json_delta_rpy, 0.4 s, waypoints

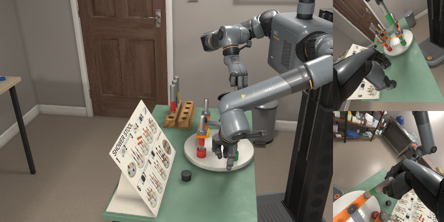R 349 122 358, 0 2 -100, -1 100 2, 19, tips 17 28 123, 25 65 124, 6 64 124, -14 43 57. L 480 400 233, 0 0 -100, -1 100 0, 49, tips 17 -14 124, 26 -79 125, 6 -80 124, -13 -41 67. Base. Camera 801 1314 916, -12 -88 -46, -99 15 -3

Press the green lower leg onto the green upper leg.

{"right": {"position": {"x": 0.0, "y": 0.2, "z": 2.2}, "rotation": {"roll": -0.5, "pitch": 0.4, "yaw": 0.0}, "grip": 0.05, "thumb": {"thumb_x": 4.0, "thumb_y": 31.8, "thumb_z": -13.0}, "index": {"index_x": -1.0, "index_y": -16.9, "index_z": -5.8}, "middle": {"middle_x": 0.0, "middle_y": -15.0, "middle_z": -7.1}, "ring": {"ring_x": 0.2, "ring_y": -0.8, "ring_z": 0.0}}, "left": {"position": {"x": 0.4, "y": 0.4, "z": -0.5}, "thumb": {"thumb_x": 0.3, "thumb_y": -0.3, "thumb_z": -0.1}, "index": {"index_x": -0.1, "index_y": 0.3, "index_z": 0.0}, "middle": {"middle_x": 0.0, "middle_y": -0.1, "middle_z": 0.0}, "ring": {"ring_x": -0.3, "ring_y": 0.2, "ring_z": -0.3}}, "base": {"forward": 0.1, "left": 0.0, "turn_left": 0.0}}
